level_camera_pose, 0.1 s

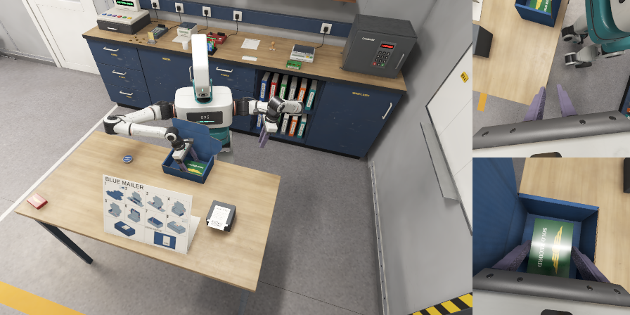R -217 1133 923, 34 93 -10, -29 0 -96, 105. L 165 950 955, -18 98 -2, -11 0 99, 30. Base. Camera 1952, 2 75 67, 100 -3 0
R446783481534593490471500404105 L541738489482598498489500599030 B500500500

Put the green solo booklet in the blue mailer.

R446783481534593490471500404120
